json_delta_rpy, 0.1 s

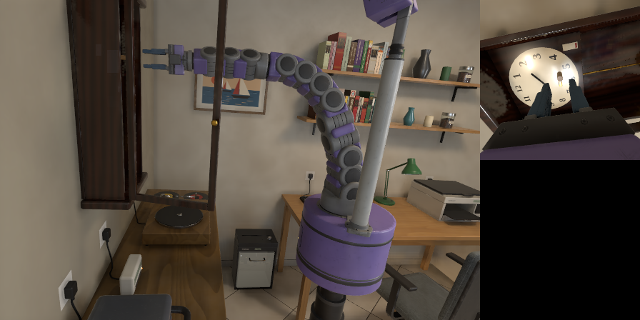R 744 260 839, 89 45 -5, -4 -2 -100, 36. Base. Camera 110 1105 790, 30 -92 -27, -94 -33 8

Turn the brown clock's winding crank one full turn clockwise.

{"arm": {"position": {"x": -12.5, "y": -6.6, "z": 2.6}, "rotation": {"roll": -0.6, "pitch": 1.3, "yaw": 0.0}}, "base": {"forward": 0.0, "left": -0.1, "turn_left": 0.0}}
